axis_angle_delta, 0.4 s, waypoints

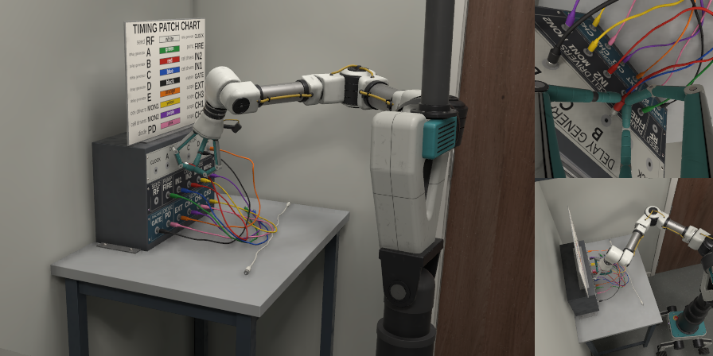R 710 -190 166, 41 -6 -91, -41 88 -24, 5, tips 0 -11 165, 5 5 165, -4 7 165. Base. Camera -414 1269 656, 50 -83 -26, -85 -52 2

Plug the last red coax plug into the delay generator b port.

position: 1.1 0.5 0.2; gripper: 0.0; thumb: 0.0 1.0 -0.5; index: -0.7 -0.7 -0.5; middle: 0.7 -0.9 -0.6
base: 0.0 0.0 0.0
